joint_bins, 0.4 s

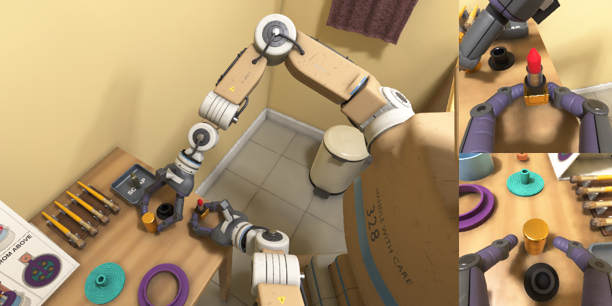R joints -58 145 39 100 -4 -2 -158, 577 -159 38, 57 54 -62, 70 -72 1, 45, tips 0 -31 146, 0 30 146. L joints 94 -7 -106 91 -24 -45 -151, 460 -180 17, 60 -64 -48, -73 -68 0, 20, tips 0 19 144, 0 -18 146. Torso joints 332. Base. Camera 417 152 666, -5 -63 -78, -100 7 1

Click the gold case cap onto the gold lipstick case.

122 132 128 123 131 127 128 79 128 127 129 128 129 129 128 128 128 128 128 128 128 11 128 128 128 128 128 128 128 128 128 128
